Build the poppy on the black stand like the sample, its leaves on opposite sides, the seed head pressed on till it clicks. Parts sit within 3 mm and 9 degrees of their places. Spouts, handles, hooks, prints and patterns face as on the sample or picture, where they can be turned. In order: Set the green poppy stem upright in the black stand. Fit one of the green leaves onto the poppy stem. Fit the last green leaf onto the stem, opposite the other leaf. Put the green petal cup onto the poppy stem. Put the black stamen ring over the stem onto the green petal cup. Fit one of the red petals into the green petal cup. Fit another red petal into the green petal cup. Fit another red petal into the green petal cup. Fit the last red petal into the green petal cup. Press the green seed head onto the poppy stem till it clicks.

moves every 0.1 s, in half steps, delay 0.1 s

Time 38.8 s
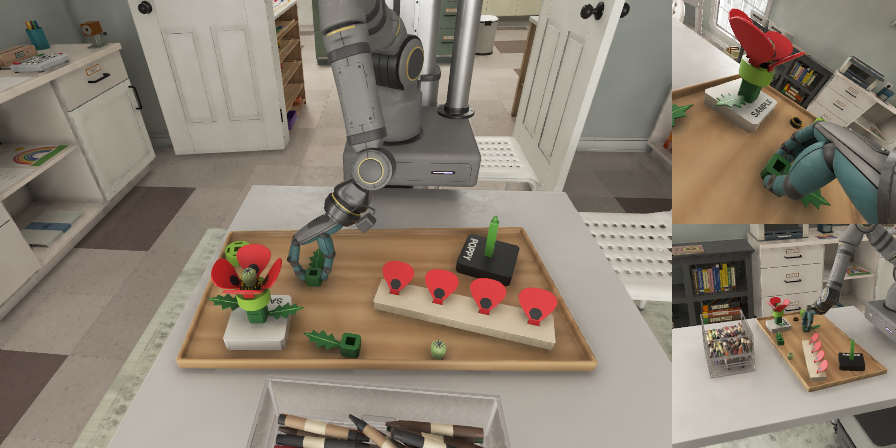C536 R481620380498597475400500510023t513520604i518556605m503556605e497510432

R536464503500506500500
R563450507500510500500
R592442509500514500500
R612440512500518500500
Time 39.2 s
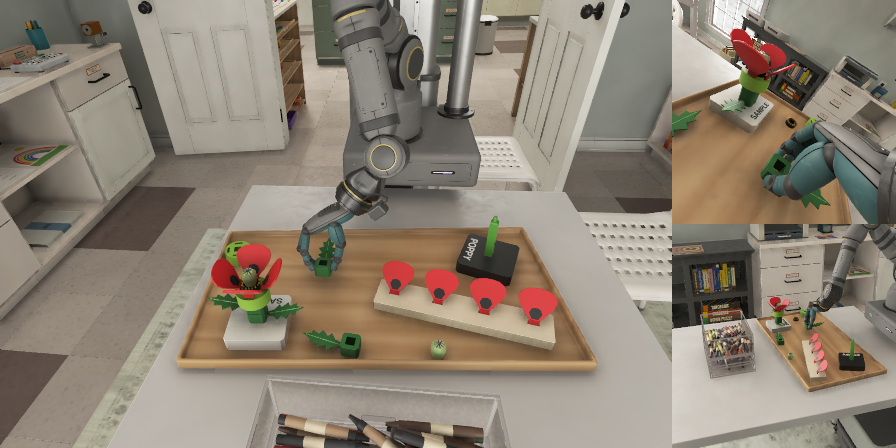C536 R488613381497597474401500513023t513520604i518556605m503556605e501507434

R625444511499520498500
R630446513500520500500
R632450513502518499500
R634452514502518499500e538496494
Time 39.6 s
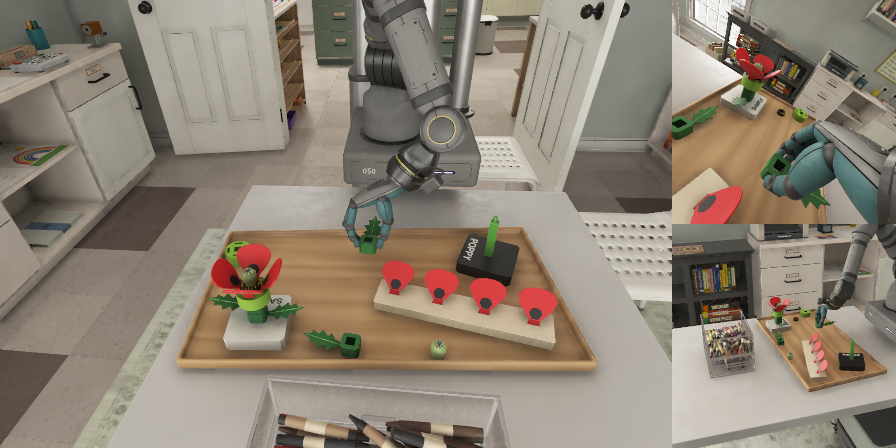C536 R508603383494596474403500524023t513520604i518556605m503556605e510502436

R634454514501518497500
R634456514499520498500
R636458513500520500500
R636464513502520499500
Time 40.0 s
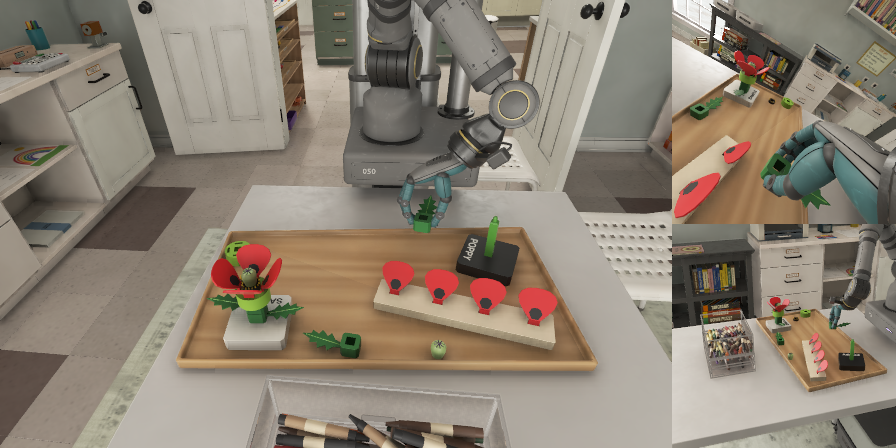C536 R531595385491596475406500535023t513520604i518556605m503556605e516502434

R632474513502518499500
R620486511502518499500
R596498509500514500500
R567508506500510500500
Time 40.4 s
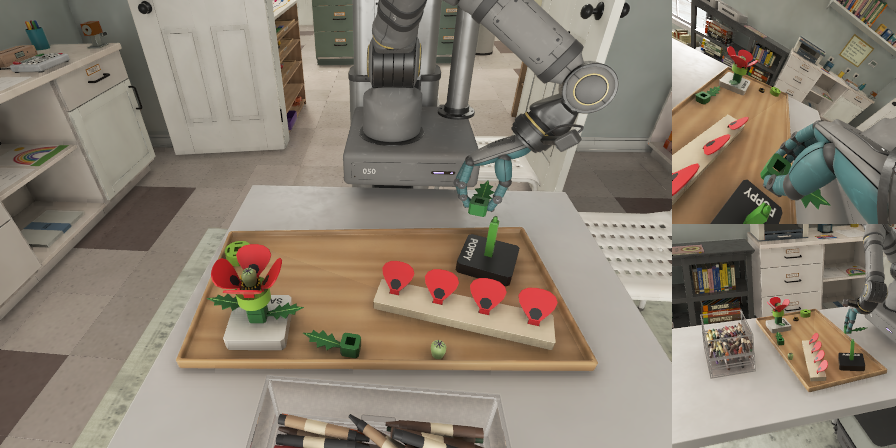C536 R553590387488597477411500545023t513520604i518556605m503556605e525507427

R534508504
hold
hold
R499502498499500498500
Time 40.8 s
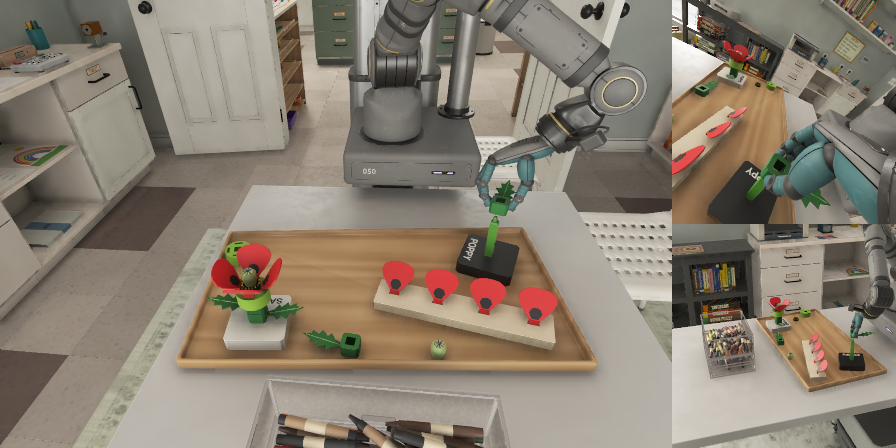C536 R560591388488597477412500548023t513520604i518556605m503556605e530511423

hold
R497504499
R496506500501500497500
R496512500
R495518498505498496500
